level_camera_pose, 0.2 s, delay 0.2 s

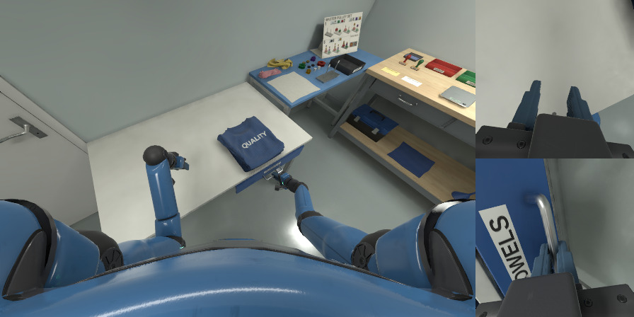R 243 938 475, -44 58 68, 32 81 -49, 12. L -270 670 382, 7 94 34, 100 -7 -2, 40. Base. Head 0 57. Camera 1632, 0 84 54, 100 0 0
R561734369456558568532581451012 L433668346507594534600493498040 B500500500 E500500

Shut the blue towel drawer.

R559735371456559568532581451000 L433668346507594533600493498040 E501500
